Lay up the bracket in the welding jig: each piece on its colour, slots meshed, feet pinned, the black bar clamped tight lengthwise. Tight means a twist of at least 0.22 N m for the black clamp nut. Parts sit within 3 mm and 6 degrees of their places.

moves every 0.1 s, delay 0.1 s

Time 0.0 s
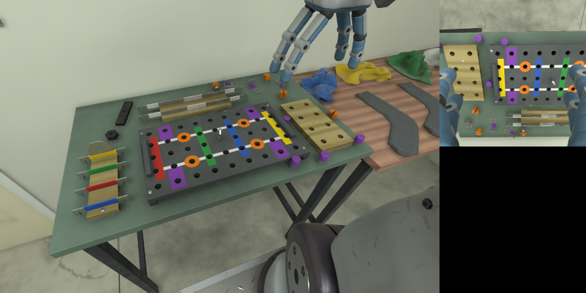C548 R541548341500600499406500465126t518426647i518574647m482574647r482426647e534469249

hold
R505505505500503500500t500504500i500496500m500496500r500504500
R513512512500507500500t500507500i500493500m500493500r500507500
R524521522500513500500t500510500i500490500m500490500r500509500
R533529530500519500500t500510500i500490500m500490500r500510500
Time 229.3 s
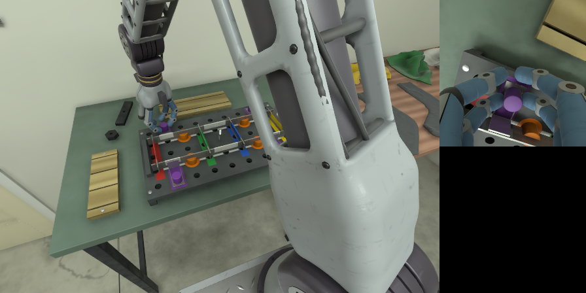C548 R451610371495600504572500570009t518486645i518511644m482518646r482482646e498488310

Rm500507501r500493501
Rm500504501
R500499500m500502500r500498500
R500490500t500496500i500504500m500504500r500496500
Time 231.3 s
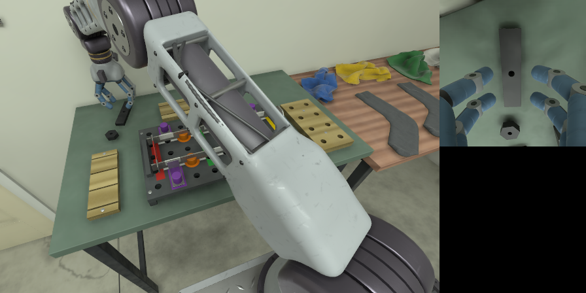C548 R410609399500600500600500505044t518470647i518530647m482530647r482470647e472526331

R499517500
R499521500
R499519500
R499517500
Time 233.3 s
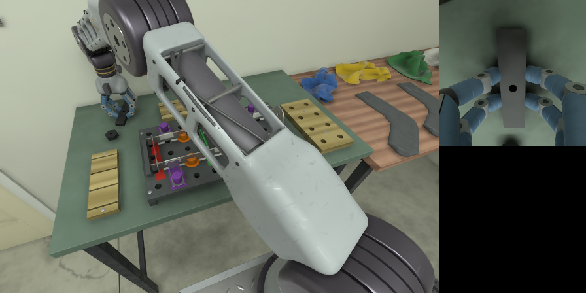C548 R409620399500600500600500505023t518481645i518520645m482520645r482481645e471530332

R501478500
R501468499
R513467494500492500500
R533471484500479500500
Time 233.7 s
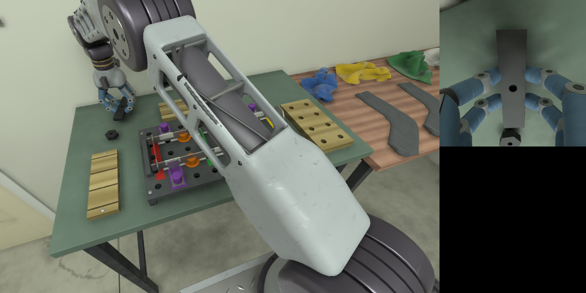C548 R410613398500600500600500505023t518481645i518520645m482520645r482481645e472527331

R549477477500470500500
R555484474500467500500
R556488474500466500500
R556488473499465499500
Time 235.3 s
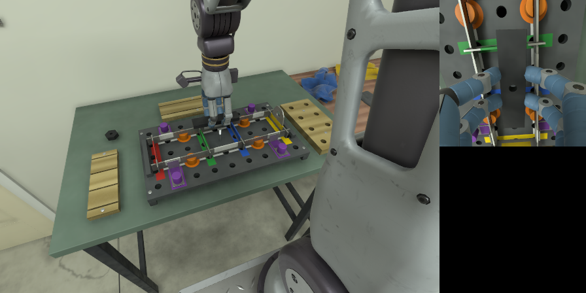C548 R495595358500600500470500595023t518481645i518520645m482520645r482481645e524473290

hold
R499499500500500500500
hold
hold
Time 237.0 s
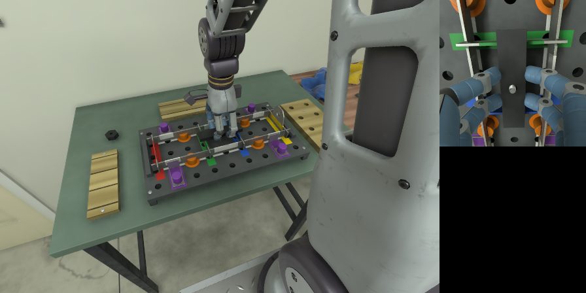C548 R497605357500600500466500594023t518481645i518520645m482520645r482481645e522475295

hold
R500500500t500523489i500467483m500467484r500532484
Rt500508497i500488496m500488496r500512496
R500499500t500499500i500500501m500500501r500500501
Ri500501500m500501500r500499500
hold
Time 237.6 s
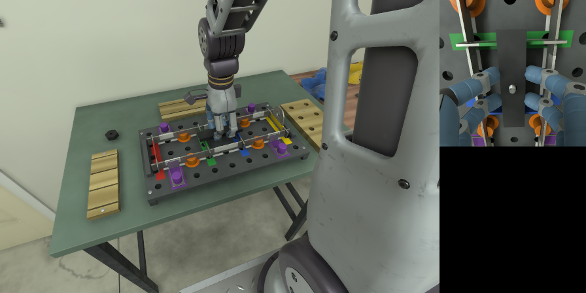C548 R497604357500600500467500594027t518479645i518522646m482522646r482479646e522475295

Rt500500499i500500499m500500499r500500499
Rt500498500i500502500m500502500r500498500
Rt500496500i500503500m500503500r500497500
hold
R500498500i500502500m500502500r500497500
R500490500t500498501i500502501m500502501r500497501
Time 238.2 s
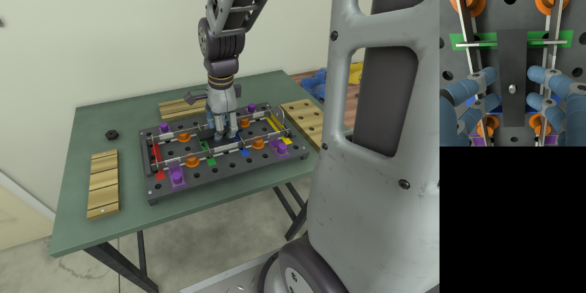C548 R497604357500600500466500594034t518475645i518525646m482525646r482476645e522475295

R497481500500498500500t500498501i500502501m500502501r500497501
R483478502500491500500t500498501i500502501m500502501
R466482504500484500500m500502500
R452492506500478500500t500499500i500501500r500499500
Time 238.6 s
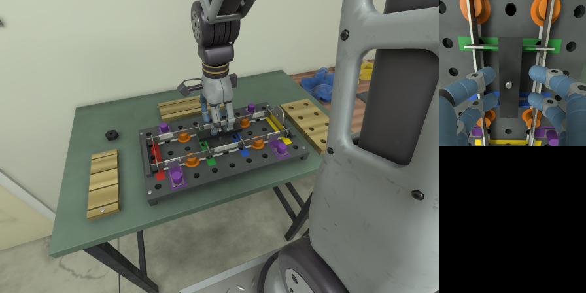C548 R492597358500600500458500591039t518473646i518527647m482527647r482473646e522474291

R444501507500473500500i500501500m500501500
R440505508500471500500
R440506507500471500500
R440506507500472501500
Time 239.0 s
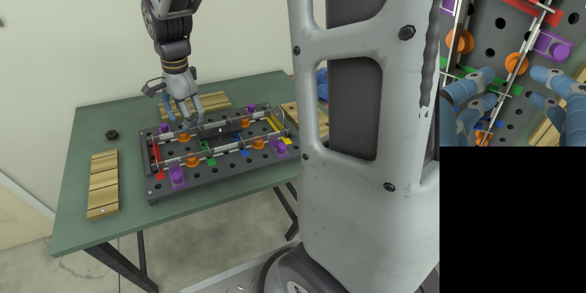C548 R469597361501600500427501568040t518472646i518528647m482528646r482472646e512477297

R441506507499472501500
R441506508500472501500
R441507508500472501500
R441506507500472501500
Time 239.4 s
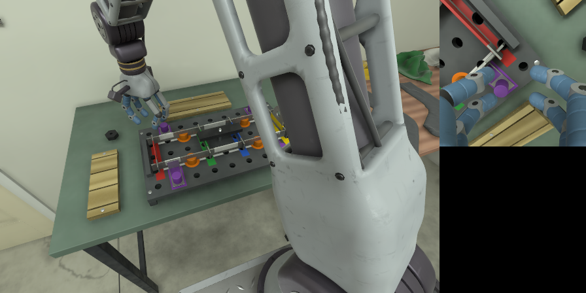C548 R443600364501600500405501532040t518472646i518528647m482528646r482472646e498485304

R441506507500472501500
R444508507500473500500
R449512506500475500500
R463515505500482501500
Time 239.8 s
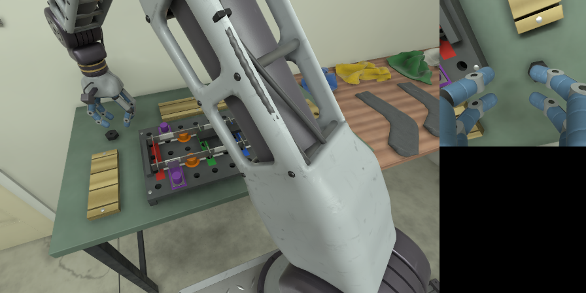C548 R419603367501600499400501492040t518472646i518528647m482528646r482472646e483497310

R477515503501489501500
R490510501
R497504500
hold
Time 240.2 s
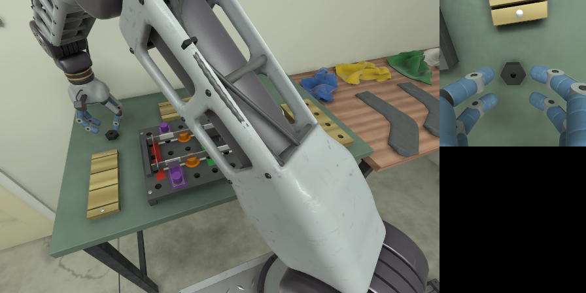C548 R410608368501600500403501477040t518472646i518528647m482528646r482472646e475505313

hold
R500509500t500501500i500499500m500499500r500501500
R499517500t500503499i500495499m500495499r500505499
R499521501t500501500i500499500m500499500r500501500
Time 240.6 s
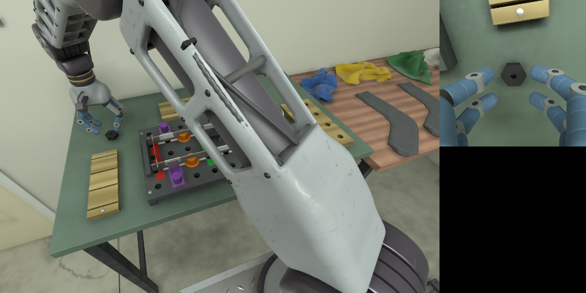C548 R410610368500600500402500478039t518472646i518528647m482528646r482472646e475505313

R500519500500499500500t500503500i500494499m500495499r500505499
R500517500t500499501i500501501m500501501r500499501
R500513500
R500508500t500499500i500503500
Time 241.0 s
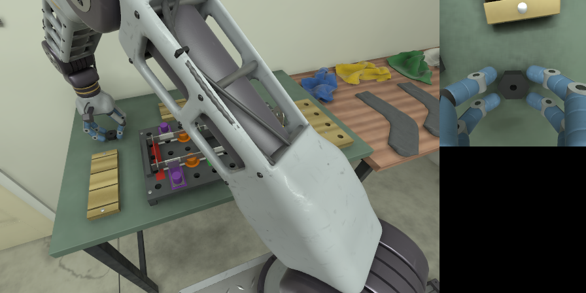C548 R410618368500600500403500477035t518474647i518525647m482525646r482475646e473508315

Rm500501500
Rr500499500
hold
Rt500501500i500499500m500498500r500502500
Rt500505500i500495500m500494500r500506500
Rt500508500i500492500m500491500r500510500
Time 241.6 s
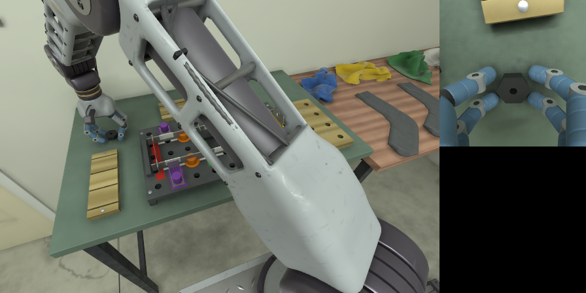C548 R410619368500600500403500477037t518474646i518527646m482526647r482474647e472509315

Rt500510500i500489500r500506500
Rt500505500i500496500m500495500r500506500
Rt500501500i500499500m500498499r500503499
Rt500504498i500493497m500491497r500509497
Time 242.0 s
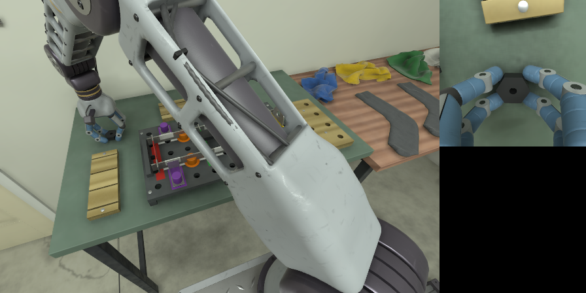C548 R410619368500600500403500477023t518481647i518520647m482519647r482481647e472509315

Rt500508496i500486494m500486494r500514494
Ri500488496m500488496r500512496
Ri500490497m500490497r500509497
R500498500t500506498i500492498m500491497
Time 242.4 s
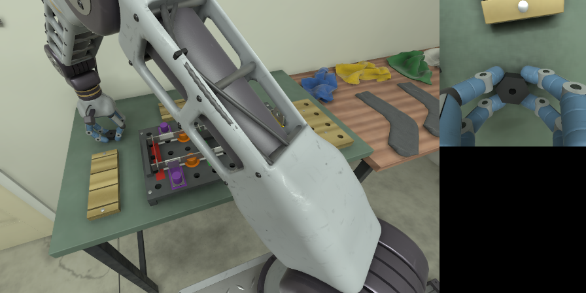C548 R410619368500600500403500477018t519483646i518517645m482516645r482485646e472509315

R500491500
R500482500
R504475500500498500500
R513473499500495500500
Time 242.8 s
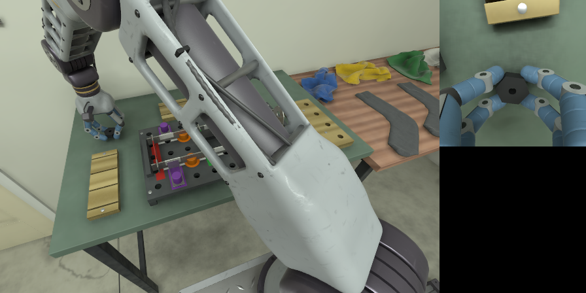C548 R410615368500600500403500477018t519483646i518517646m482516646r482485646e473508314

R532475496500487500500
R551480493499479500500
R561484493500475500500
R563487492500474500500t499507497i500490496m500490496r500510496
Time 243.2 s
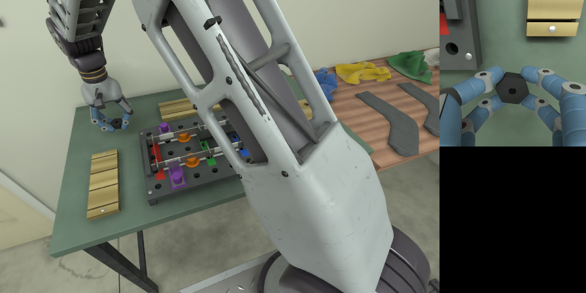C548 R423605366500600500409500460018t519483646i518517646m482516646r482485646e483497310

R563488492500473499500t499508497i501488496m501488496r501511496
R564488492500473499500t499510497i501487495m501487495r501513495
R564488492500474499500i501487495m501487495r501513495
R563488492500474499500i501487495m501487495r501512495
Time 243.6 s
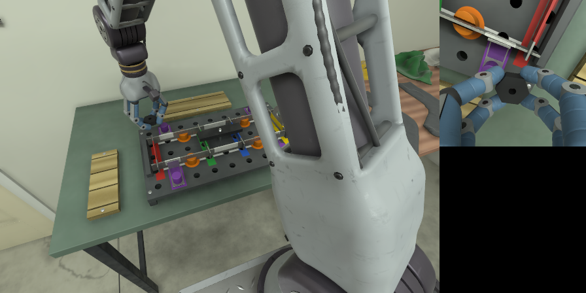C548 R450600363500600500431500428017t519483645i518516645m482515645r482485646e500484303

R563488492500473499500i501487495m501487495r501512495
R563488492500473499500
R562490493500474499500
R557494493500476499500
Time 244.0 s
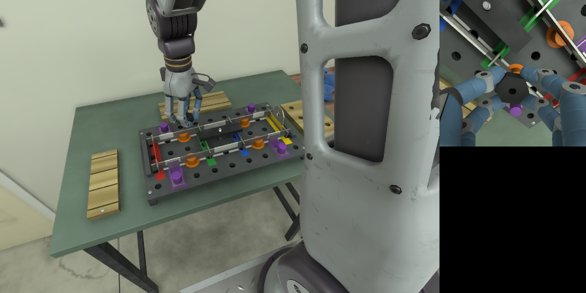C548 R477595360500600500464500407017t519484646i518516645m482516645r482486645e516476294

R544502494500482499500
R528509497500488499500
R513508499500493499500t499507497i501490496m501490496r501509497
R504503499t499506498i501492498m501492498r501507498
